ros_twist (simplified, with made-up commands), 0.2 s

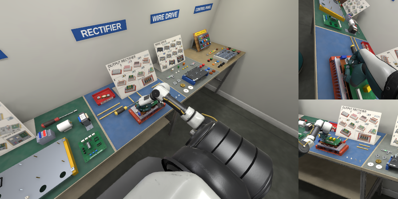R 423 -316 81, 5 6 -100, 63 77 7, 7, tips 17 32 106, 18 63 108, 6 44 74, -10 40 66, -21 39 60. Base. Head -40 48. Camera 51 -56 699, 51 -43 -74, -64 -77 0

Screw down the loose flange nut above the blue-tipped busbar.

twist: {linear: {x: -0.001, y: 0.008, z: -0.007}, angular: {x: 0.01, y: 0.00, z: 1.75}}
gripper: {position: 0.006}
thumb: {thumb_x: 0.000, thumb_y: 0.000, thumb_z: 0.000}
index: {index_x: 0.000, index_y: 0.000, index_z: 0.000}
middle: {middle_x: 0.000, middle_y: 0.000, middle_z: 0.000}
ring: {ring_x: 0.000, ring_y: 0.000, ring_z: 0.000}
little: {little_x: 0.000, little_y: 0.000, little_z: 0.000}
cmd_vel: {linear: {x: 0.000, y: 0.000}, angular: {z: 0.00}}
head: {pan: 0.00, tilt: 0.00}
